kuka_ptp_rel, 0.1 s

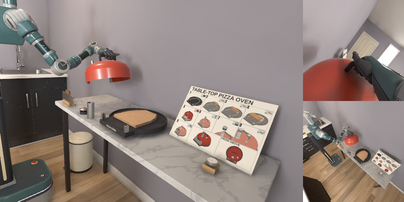R joints 31 19 -10 94 -54 -105 64, 560 -419 1189, 8 -58 -81, 4 -81 59, 0, tips 54 100 78, 22 51 81, 5 53 82, -12 49 79, -29 47 76. Torso joints 906. Base. Camera -204 -1534 1284, 72 65 -26, 69 -72 9

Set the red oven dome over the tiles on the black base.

PTP_REL {A1 0.01, A2 0.03, A3 -0.05, A4 -0.01, A5 0.04, A6 -0.03, A7 0.04}
